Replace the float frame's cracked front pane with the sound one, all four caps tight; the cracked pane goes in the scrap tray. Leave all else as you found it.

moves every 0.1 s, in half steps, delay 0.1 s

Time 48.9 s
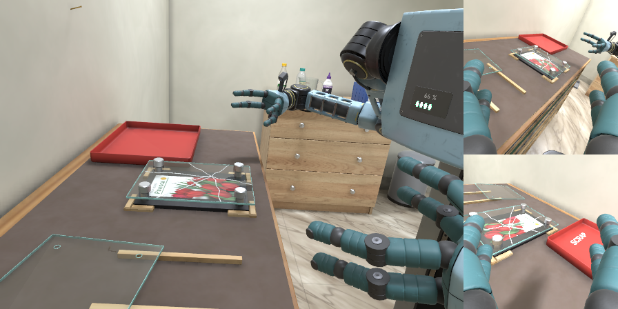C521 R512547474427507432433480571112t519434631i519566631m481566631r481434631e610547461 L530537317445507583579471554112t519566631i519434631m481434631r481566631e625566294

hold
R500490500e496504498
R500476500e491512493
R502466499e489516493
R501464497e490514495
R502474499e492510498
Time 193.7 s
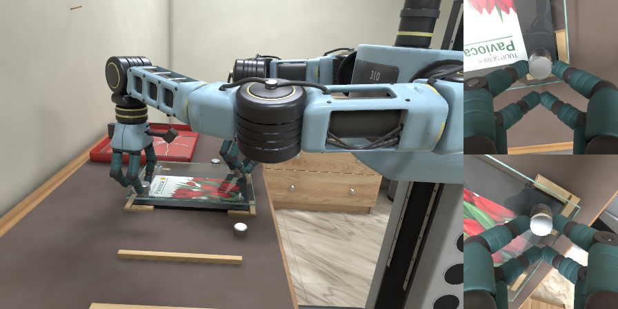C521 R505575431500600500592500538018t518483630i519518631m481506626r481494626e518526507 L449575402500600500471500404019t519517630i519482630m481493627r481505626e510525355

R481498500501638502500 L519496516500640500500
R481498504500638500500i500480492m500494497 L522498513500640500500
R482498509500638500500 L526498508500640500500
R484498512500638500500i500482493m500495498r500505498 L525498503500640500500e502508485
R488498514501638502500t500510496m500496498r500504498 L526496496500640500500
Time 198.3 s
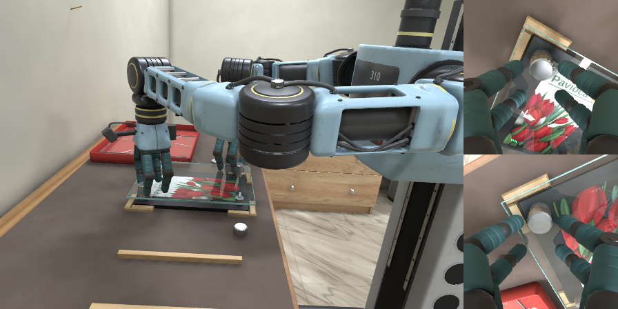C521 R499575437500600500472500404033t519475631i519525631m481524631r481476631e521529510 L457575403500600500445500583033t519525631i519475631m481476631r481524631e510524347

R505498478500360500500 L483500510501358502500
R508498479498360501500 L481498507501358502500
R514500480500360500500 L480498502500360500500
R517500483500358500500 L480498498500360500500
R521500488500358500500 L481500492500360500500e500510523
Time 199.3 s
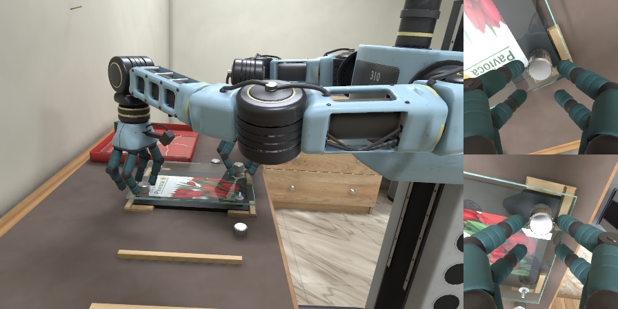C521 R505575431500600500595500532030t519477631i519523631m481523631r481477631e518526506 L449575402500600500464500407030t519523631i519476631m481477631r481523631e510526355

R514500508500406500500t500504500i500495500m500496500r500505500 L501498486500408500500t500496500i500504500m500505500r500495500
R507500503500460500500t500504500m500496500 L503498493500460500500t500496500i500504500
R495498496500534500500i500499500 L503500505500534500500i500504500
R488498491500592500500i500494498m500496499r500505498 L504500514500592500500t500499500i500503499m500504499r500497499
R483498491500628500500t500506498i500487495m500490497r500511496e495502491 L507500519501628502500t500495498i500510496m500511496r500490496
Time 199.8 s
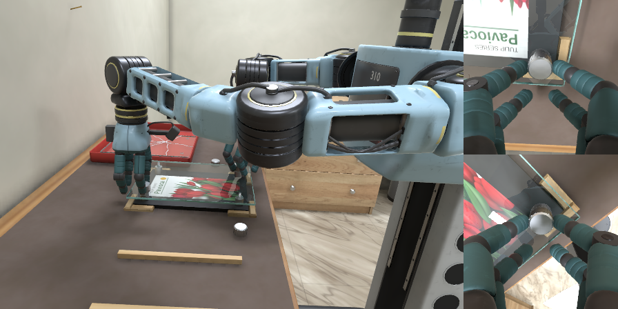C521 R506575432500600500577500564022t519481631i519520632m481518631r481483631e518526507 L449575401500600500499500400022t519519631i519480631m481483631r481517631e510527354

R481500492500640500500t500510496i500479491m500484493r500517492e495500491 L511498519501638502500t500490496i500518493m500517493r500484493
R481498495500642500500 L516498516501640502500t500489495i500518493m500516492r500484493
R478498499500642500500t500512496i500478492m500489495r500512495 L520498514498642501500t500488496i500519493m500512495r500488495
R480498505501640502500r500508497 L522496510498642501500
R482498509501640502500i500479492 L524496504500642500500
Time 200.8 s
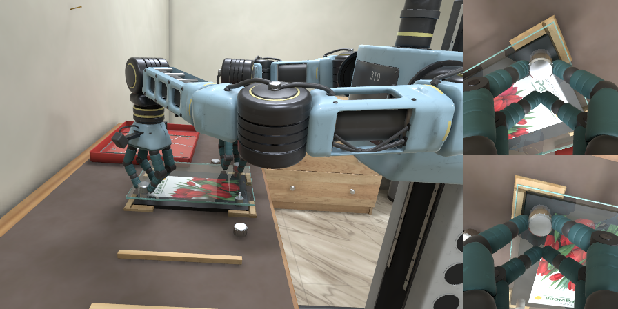C521 R499576435500600500511500401018t519483631i519517631m481508627r481495627e519528508 L456576405500600500417500556019t519517630i519483630m481495627r481506627e510525350

R506498522501642502500t500509497i500484494m500496499r500503499 L514496480500642500500
R510498520500642500500i500485494m500497499 L510498478500642500500i500517493m500507496r500492497
R515498517500642500500i500484494m500496499e512502516 L504498476500642500500
R519498512500640500500i500485494 L500498477498640501500
R521498508500640500500t500508497i500486495m500497499r500502499 L494496478498640501500t499489496i500516494m500507497r500493497
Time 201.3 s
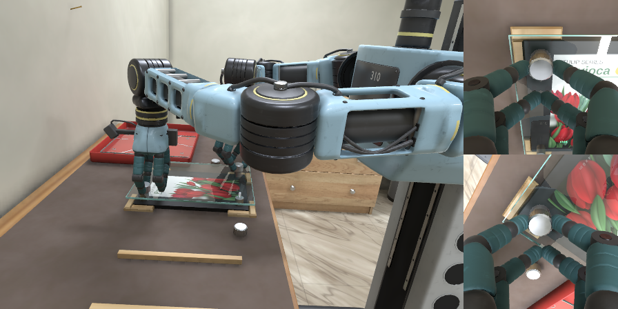C521 R501576439500600500417500445018t519482631i519517631m481508628r481495627e522530512 L458576400500600500512500599019t519518630i519483630m481494627r481506627e510525344

R524498504500642500500i500487495m500499499r500501499 L490496480500642500500r500494497
R524498502500642500500t500507498i500489496r500499500 L487498482500642500500t499490496i500515494m500506497
R523498496500642500500m500500499e500508496 L485498486500642500500r500495497
R522498489500642500500t500509497i500486495m500497499r500503499e496506493 L482498490500642500500
R520498486499642498500t500511496i500483493m500494497r500506497e494504490 L479498496500642500500t500489496i500516494m500507497r500493497
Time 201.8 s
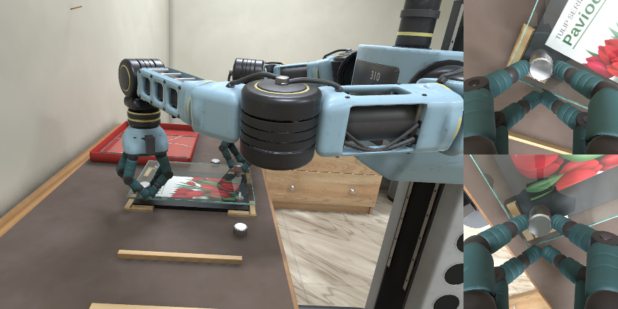C521 R506576440499600500412500548019t519482631i519517631m481508627r481494628e524532513 L455576396500600500593500536019t519518630i519482630m481494628r481506627e510523343

R516498484499634498500t500509497i500486495m500495498r500505498e492510484 L479498501501634502500t500491497i500513495m500506497r500494497
R511498487500594500500t500503499i500495498m500499499r500501499 L486498504501594502500t500497499i500504499m500502499r500498499
Rt500499500i500501500m500502500r500498500 Lt500502500i500498500m500499500r500501500
Rt500496500i500503500m500504501r500496501 L501496502t500503500i500496500m500497500r500503500
Rt500494500i500505500m500506501r500494501 Lt500505500i500494500m500495500r500505500
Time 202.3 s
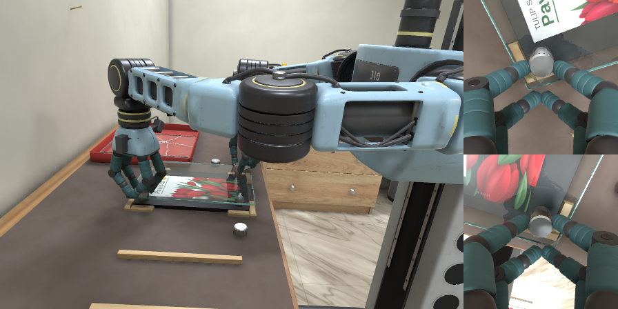C521 R508575437500600500467500595021t519481631i519519631m481509627r481493627e522533511 L452576396500600500593500464021t519519630i519482630m481493628r481507628e510522345

Rt500493500i500506499m500511502r500487502 Lt500507500i500492500m500487502r500512502
Rt500497501i500505500m500512503r500486503 L503500501500500500500t500504501i500496501m500486503r500513503
Rt500499500i500503500m500510502r500488502 L502500499t500501501m500488503r500512503
Ri500501500m500507502 Lm500492502
Rr500496501
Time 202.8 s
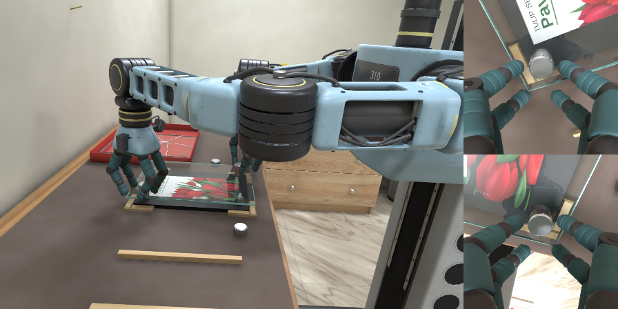C521 R508575437500600500468500595033t519475631i519525631m481521630r481479630e522533511 L452576396500600500593500463033t519525631i519475631m481479630r481521630e510522346

Lr500503501
hold
Rm500501500r500499500 Lm500499500
Rr500499500
R503500501500494500500 L504498500500492500500
R500498507500456500500 L511498498500456500500
R497498511500414500500t500505500i500494500m500494500r500506500 L517498497500414500500t500493500i500507500m500506500r500494500
R492498514500384500500t500503500i500498500m500498500r500502500 L521498497500384500500t500489500i500511500m500511500
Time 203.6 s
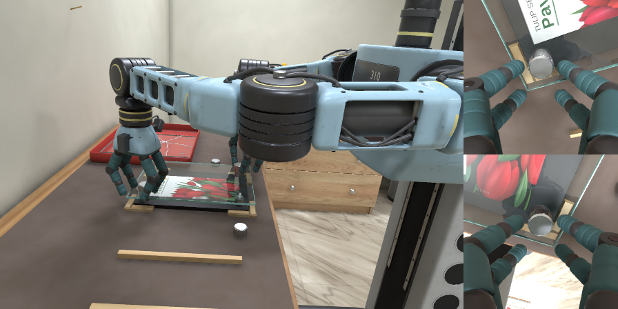C521 R508576437500600500460500592033t519476631i519525631m481524631r481476631e522533511 L452575396500600500596500471033t519524631i519475631m481476631r481524631e510522345

R488500512500380500500t500506498i500489497m500489497r500511497 L521498499500380500500t500494500i500506500
R491500508500414500500t500504500i500495500m500495500r500505500 L515498502500414500500t500499500i500506500m500505500r500494500
Lt500500499i500501499m500503500r500494500
Rt500497501i500503501m500498501r500502501 L503500501t500490497i500511496m500508497r500490497
R502498499500500500500m500497501r500503501 L502500499500500500500t500483494i500520491m500518492r500483492
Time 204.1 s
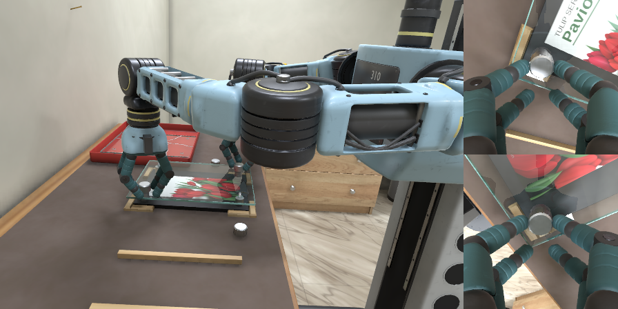C521 R506575440500600500410500544022t519481631i519519631m481517630r481483630e524532513 L456575396500600500591500541022t518520632i519482632m481485631r481516631e510523343

R503498498500518500500t500505498i500491497m500493497r500507497 L499500498500518500500t500478491i500527487m500523487r500478488
R507498496500538500500t500513496i500480493m500484493r500516493e498496501 L495498496500538500500t500480491m500518490r500483490
R509500495500556500500t500518493i500473488m500478488r500522488 L491498496501556502500t500481492m500513492r500487493
R510500494500568500500t500516494m500483491r500517491 L489498497501568502500m500513493
R511500491500574500500t500516494i500475488m500487493r500513493 L488498500500576500500
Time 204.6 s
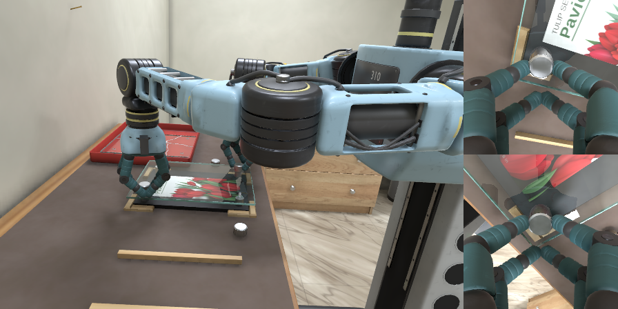C521 R506575439500600500419500559019t518482630i519517630m481506627r481494627e523532513 L455576396500600500597500524017t519517631i519483631m481496627r481506627e510523343

R510498489500574500500 L488498503500578500500
R508498490500568500500 L490498506500572500500
R509498492500558500500 L492498507501560502500
R507498496500538500500 L497498507501540502500
hold
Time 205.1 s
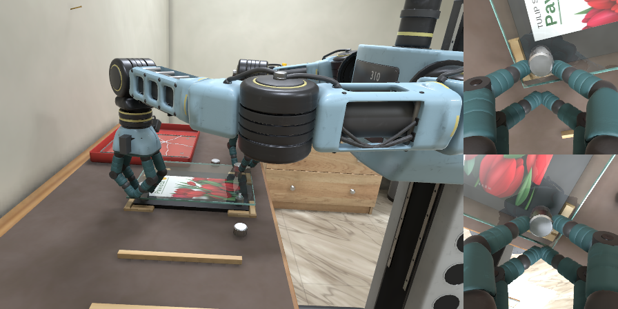C521 R508576437500600500460500592018t518483630i519518630m481505627r481494626e522533511 L452576395500600500596500472017t519517631i519484631m481496627r481506627e510522345

L504498507500508500500
hold
hold
L503498501500500500500
hold
